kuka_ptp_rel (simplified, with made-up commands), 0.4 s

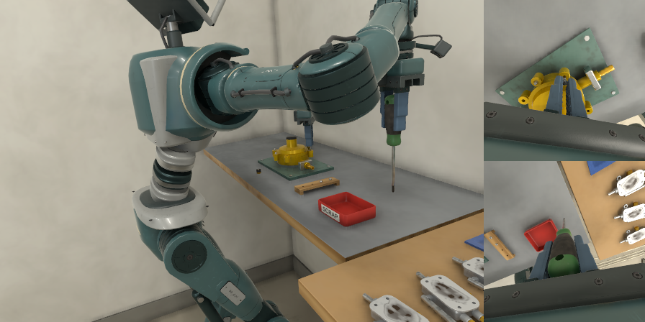R joints 108 90 -87 118 -80 110 -131, 319 -418 229, -2 -1 -100, -32 -95 2, 32. L joints 87 19 -93 92 87 -86 22, 455 29 88, 0 -1 -100, -78 -62 1, 7. Torso joints 406. Base. Camera -234 -866 380, 41 87 -29, 88 -45 -11

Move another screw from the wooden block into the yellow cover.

R: GRIP(0.0)
L: PTP_REL {A1 -1.29, A2 -0.08, A3 -0.64, A4 -0.33, A5 -1.24, A6 1.04, A7 -0.13}
L: GRIP(0.3)
